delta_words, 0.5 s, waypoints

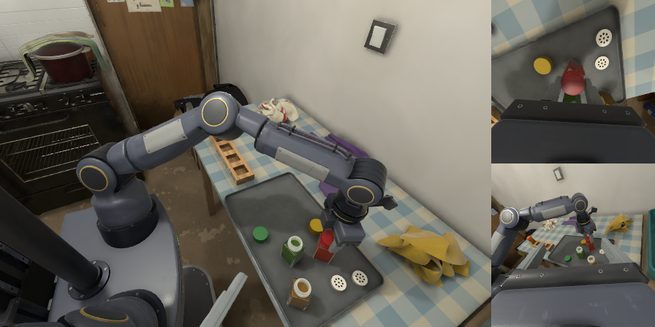R 41 287 50, 47 28 84, 81 24 -53, 110. L 221 532 271, 0 100 0, 2 0 -100, 43. Base. Camera 1453, 1 70 71, 100 -1 0

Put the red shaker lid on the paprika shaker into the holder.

R right 0 tipaway 0 L left 27 up 36 away 39 tipaway 1 ccw 12 close 10 B500500500
